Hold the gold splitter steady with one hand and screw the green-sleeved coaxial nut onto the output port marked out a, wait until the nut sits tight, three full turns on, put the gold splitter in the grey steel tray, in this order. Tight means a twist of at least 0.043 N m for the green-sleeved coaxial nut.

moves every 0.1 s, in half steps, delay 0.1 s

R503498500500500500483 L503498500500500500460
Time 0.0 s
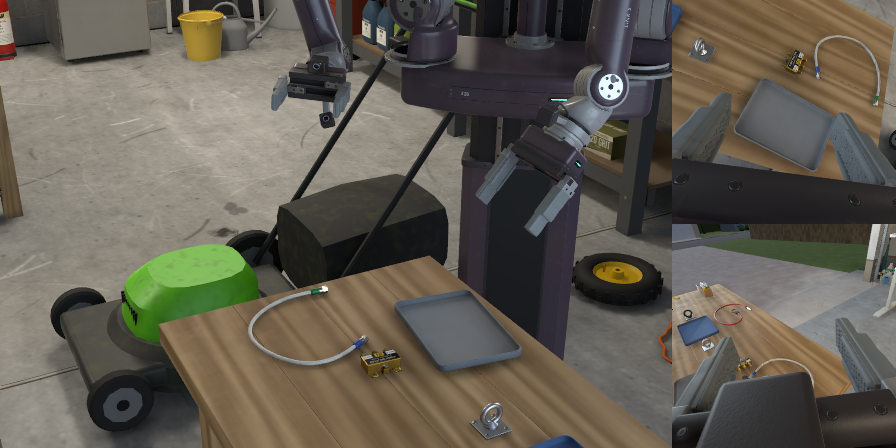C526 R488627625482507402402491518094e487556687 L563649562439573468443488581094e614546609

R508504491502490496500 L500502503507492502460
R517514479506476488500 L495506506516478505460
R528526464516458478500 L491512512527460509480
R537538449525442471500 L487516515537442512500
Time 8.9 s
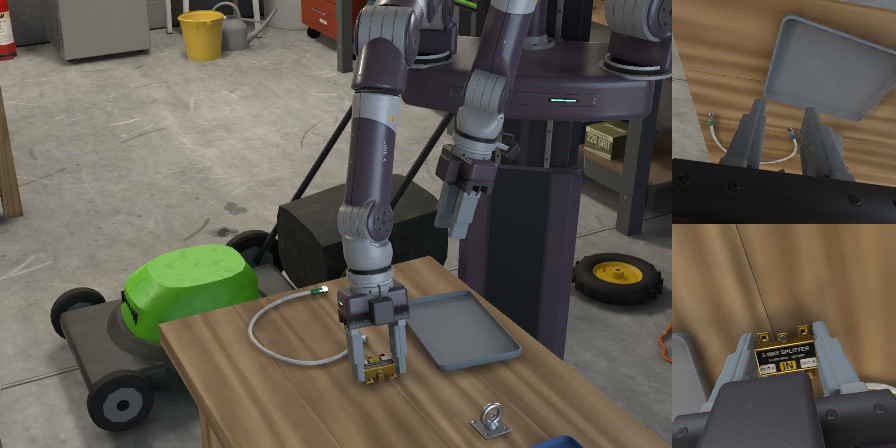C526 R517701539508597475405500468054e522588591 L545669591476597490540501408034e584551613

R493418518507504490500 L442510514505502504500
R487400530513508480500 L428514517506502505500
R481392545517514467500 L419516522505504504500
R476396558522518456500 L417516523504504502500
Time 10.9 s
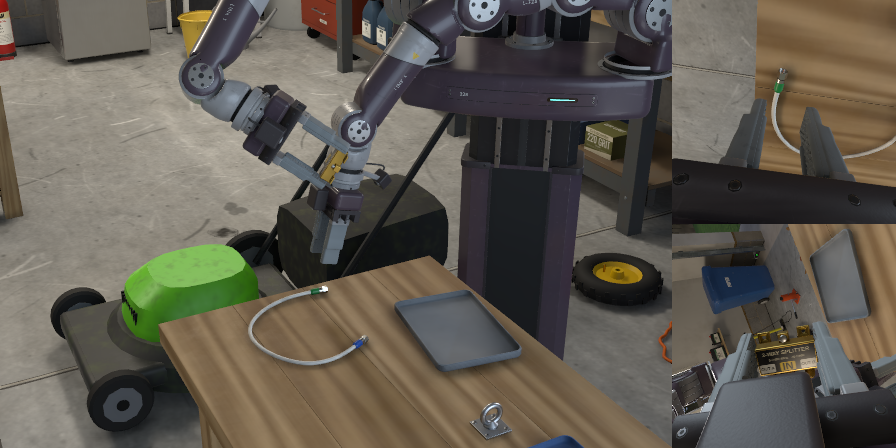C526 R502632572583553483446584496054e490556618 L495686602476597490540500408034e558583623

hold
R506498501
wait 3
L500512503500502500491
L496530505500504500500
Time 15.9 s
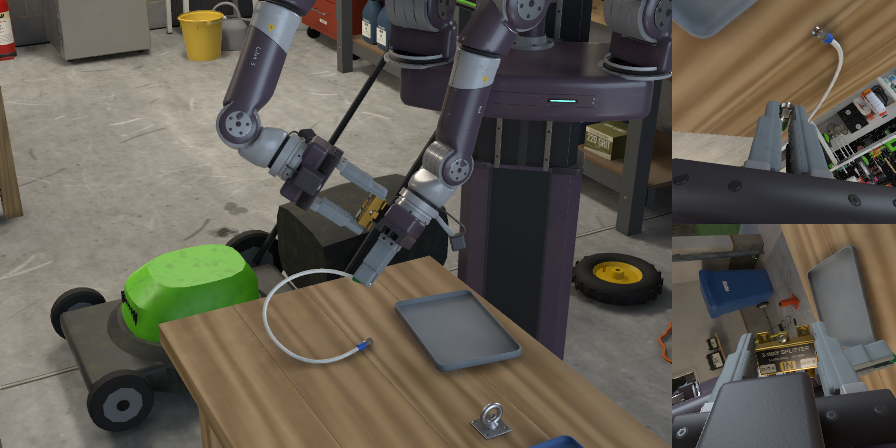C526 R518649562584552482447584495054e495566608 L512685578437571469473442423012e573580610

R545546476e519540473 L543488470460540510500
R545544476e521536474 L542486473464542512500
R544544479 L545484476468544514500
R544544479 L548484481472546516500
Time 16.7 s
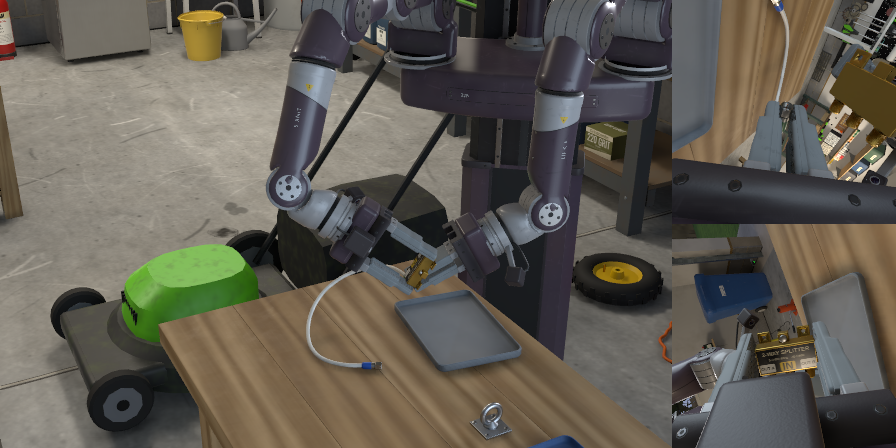C526 R537671551584552482447584495054e505583597 L534678568408540498461410483012e596588587

R541542481501502502500 L559482498490544530500
R536534485 L552482496491534527500
R527524489 L539484498493524523500
R516516495 L527490499495516516500
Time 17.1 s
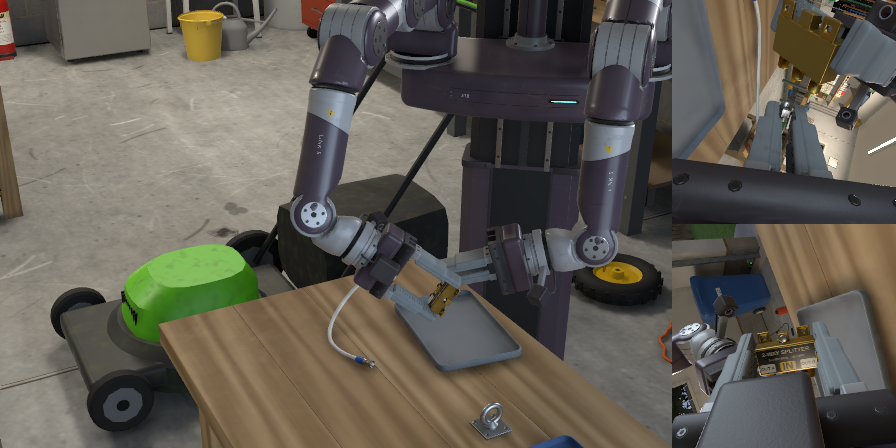C526 R544677548583552482446584496054e510590595 L543675567405525516474403496012e607596580

R509508498 L514494499497508510500
R504502499 L507496500
hold
hold
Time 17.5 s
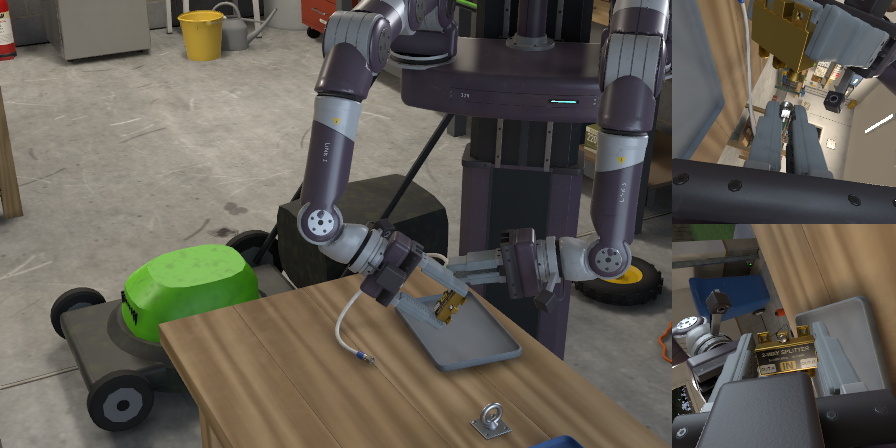C526 R545679547583552482446584496054e511592594 L545674567404521519478402498012e609598579

hold
hold
hold
R500498503 L500498503
hold
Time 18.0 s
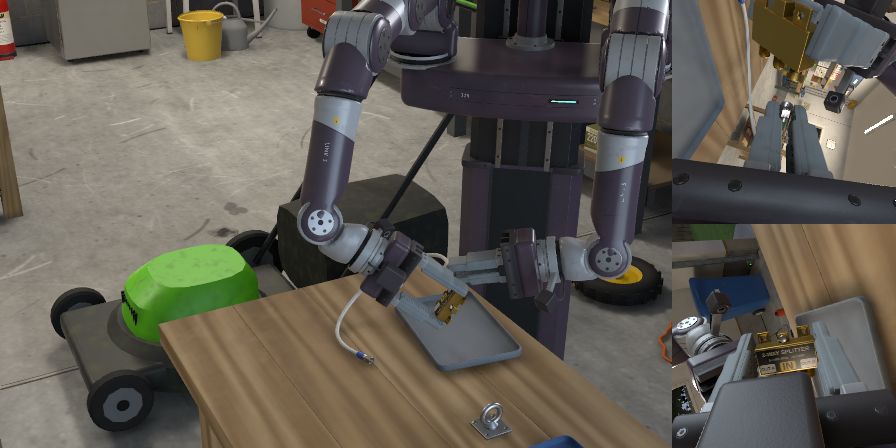C526 R545679547583552482446584496054e510592594 L545675567404521519478402498012e609598579

R500498503
hold
hold
L500498500498500501500
L499498498
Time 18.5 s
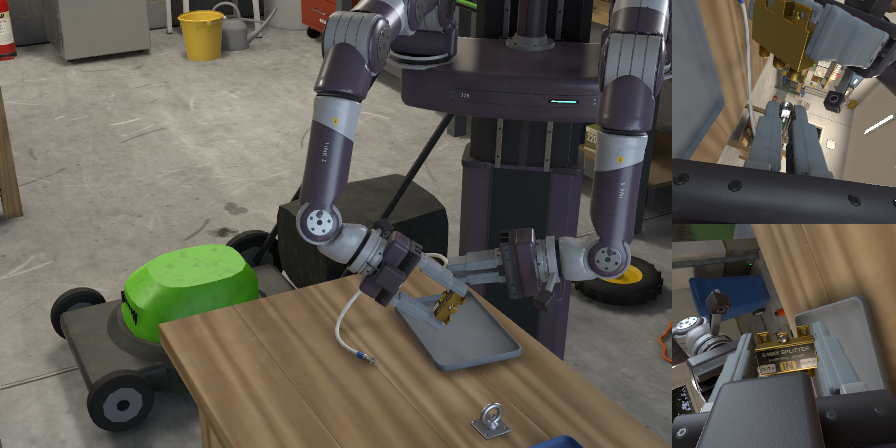C526 R544679547583552482446584496054e510592594 L544675567404521519478402498012e609598579

L498500494
L498500491498500501500
L497500490
L498498491
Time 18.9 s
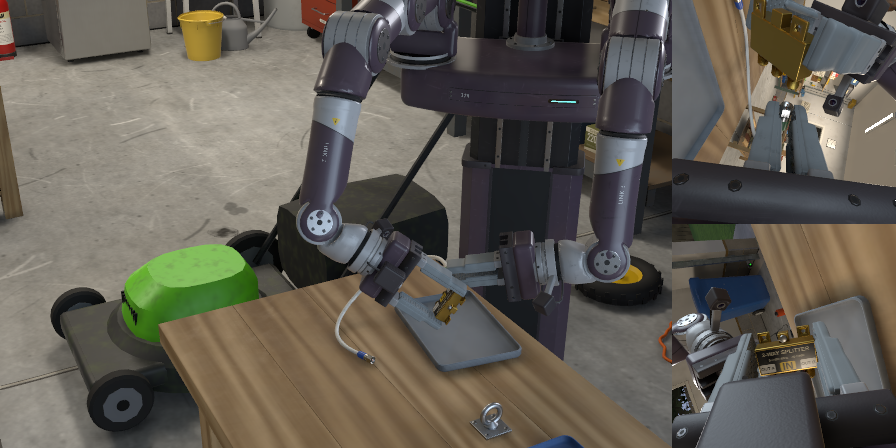C526 R544679547583552482446584496054e510592594 L543675565404521519479402499012e609600578

L501498492
L503498490
L503498490
L503498490
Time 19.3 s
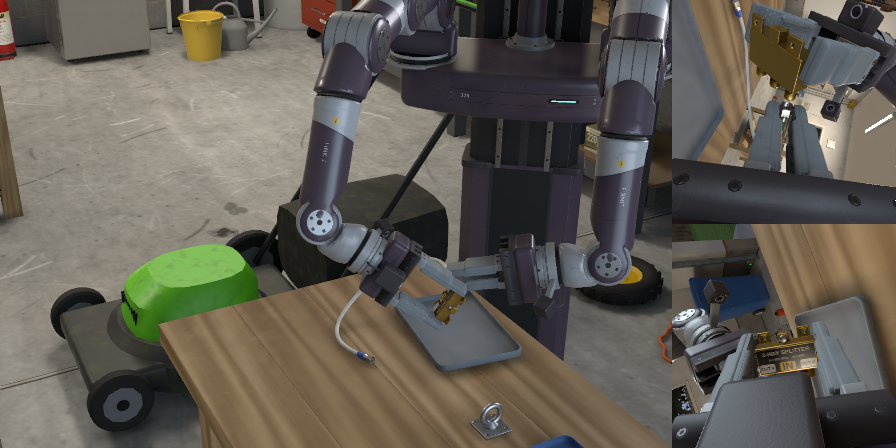C526 R544679547583552482446584496054e510592594 L544675562404521519479402499012e609600578

L501498492
L501498492
L501498492
L501498494
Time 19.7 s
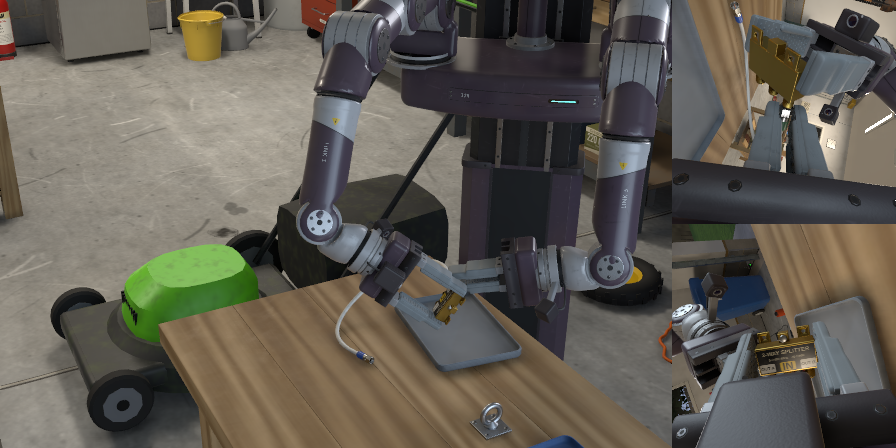C526 R544679547583552482446584496054e510592594 L544675560404521519479402499012e610601577

L500498497
L502498496
R501498502500500500500 L501498502
hold
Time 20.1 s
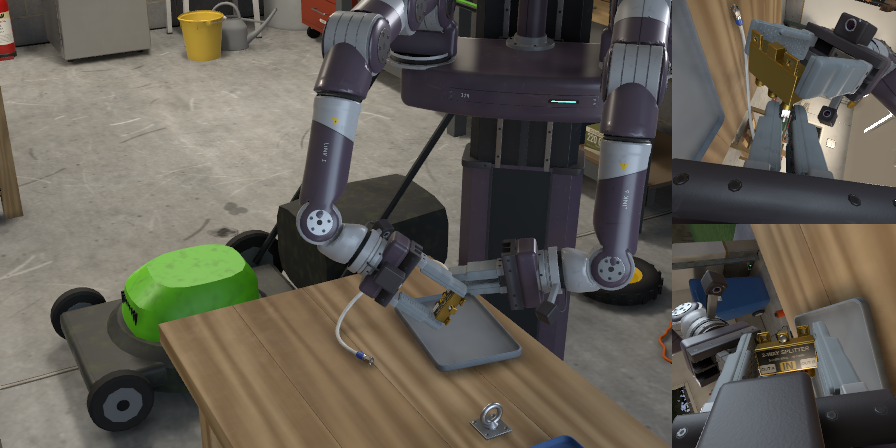C526 R544679547583552481446584495054e510592594 L544675560404521519479402499012e610601577

hold
hold
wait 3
L501496502499500498500
L503498500500500487500
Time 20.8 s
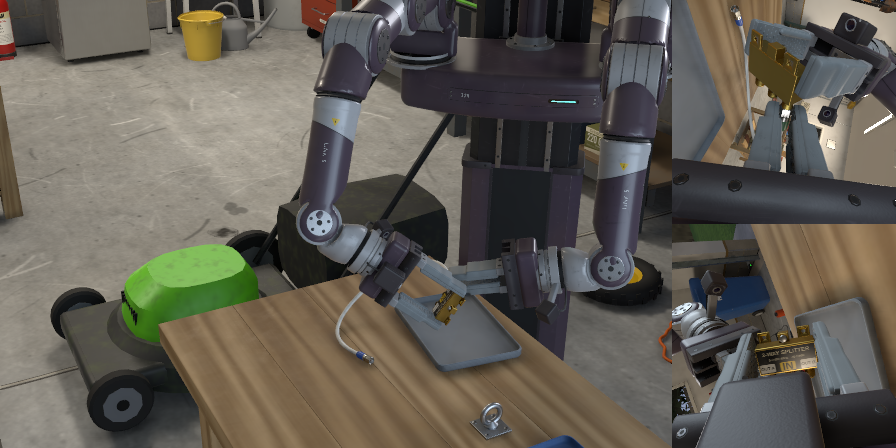C526 R544679547583552481446584495054e510592594 L544675560404521519478402499012e610601577

L503498500502500473500
R501498504 L501498502502500463500
L501498502503500458500
L501498502503500455500
